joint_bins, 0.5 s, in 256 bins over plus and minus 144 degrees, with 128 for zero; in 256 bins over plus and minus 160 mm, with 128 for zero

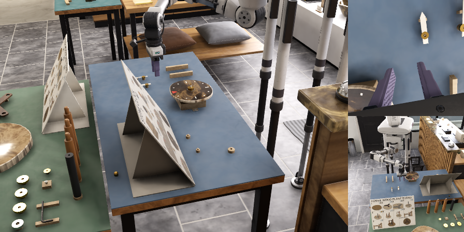R joints 34 101 -91 114 -80 85 62, 650 177 97, -1 0 -100, 31 -95 0, 37. Torso joints 640. Base. Camera 501 1720 834, 4 -85 -53, -100 -3 -3

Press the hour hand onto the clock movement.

130 127 127 123 127 128 123 86 127 128 128 128
